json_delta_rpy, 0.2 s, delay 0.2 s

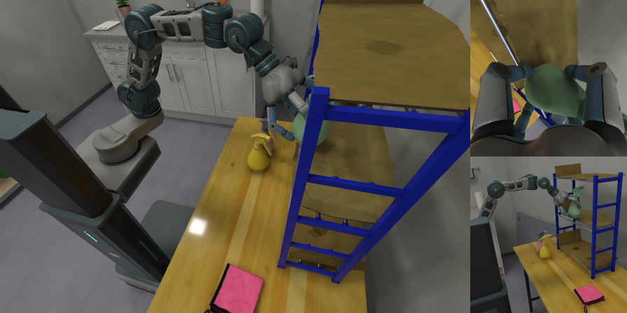R 101 -655 399, -21 -66 -72, -83 -28 49, 86, tips 0 -52 157, 52 0 157, 0 53 157, -52 0 157. Camera -381 -637 771, 64 25 -73, 29 -95 -7

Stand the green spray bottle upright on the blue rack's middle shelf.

{"arm": {"position": {"x": -11.6, "y": -35.0, "z": -5.5}, "grip": 0.44}}
